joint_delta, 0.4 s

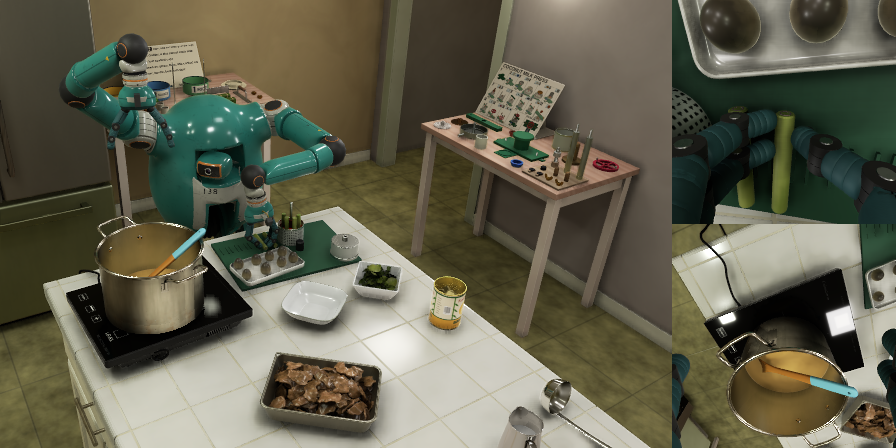R joints 141 72 -92 71 117 -116 -49, 442 -310 422, 11 -3 -99, 18 98 0, 126, tips 0 -75 146, 12 74 147, -12 74 147. L joints 94 34 -74 97 -91 96 -7, 424 34 30, 0 14 -99, 3 -99 -14, 9, tips 0 13 146, 12 -13 147, -12 -13 147. Torso joints 479. Base. Camera 2062 -615 1115, -76 42 -50, 45 89 6

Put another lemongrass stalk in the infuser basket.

R501500500500500499500500t500500500i500500500m500500500 L499500497500499501501491t500488494i500510496m500510495 B500500500
